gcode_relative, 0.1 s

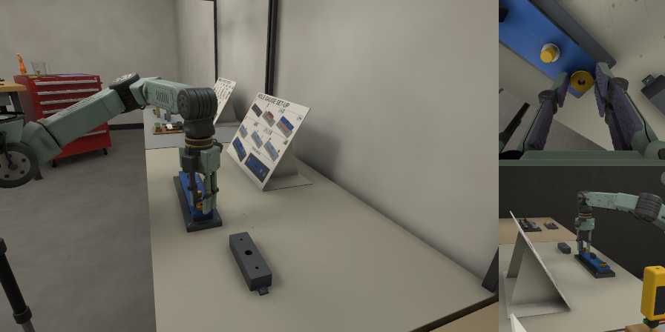R 631 -236 863, 0 0 -100, 52 -85 0, 34. Camera 425 -815 1206, 47 80 -37, 86 -50 2

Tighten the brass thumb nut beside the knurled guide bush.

G4 P0
